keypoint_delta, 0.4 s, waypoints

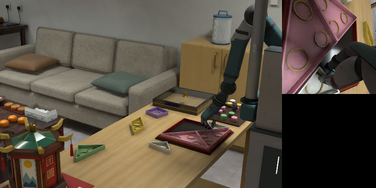R 362 802 1801, 20 91 35, -94 28 -17, 0, tips 15 38 124, 21 54 126, 4 53 126. Base. Camera 834, 0 33 94, 100 -1 0

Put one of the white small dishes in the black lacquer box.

R503505499501499501501499502t500506498i499496499m500497499 B500500500
